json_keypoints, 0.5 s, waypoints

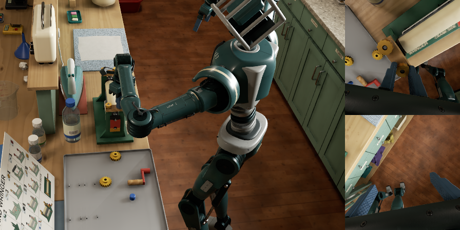R 357 -288 1193, 26 1 -96, 0 -100 -1, 110. L 408 299 1064, 1 1 -100, -10 -100 -1, 24. Base. Camera -415 1521 2286, 33 -68 -65, -86 -50 9
{"right": {"points": [325.0, -289.5, 1308.7, 356.5, -223.3, 1193.6, 356.6, -353.3, 1192.3]}, "left": {"points": [406.8, 297.8, 1183.6, 405.5, 276.9, 1063.4, 409.7, 321.0, 1063.8]}, "base": [0.0, 0.0, 0.000]}

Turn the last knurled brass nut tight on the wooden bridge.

{"right": {"points": [325.2, -289.7, 1308.6, 356.7, -223.4, 1193.5, 356.8, -353.4, 1192.1]}, "left": {"points": [406.1, 297.3, 1183.6, 433.6, 284.7, 1063.8, 381.2, 312.5, 1063.5]}, "base": [-0.2, -0.1, 0.000]}
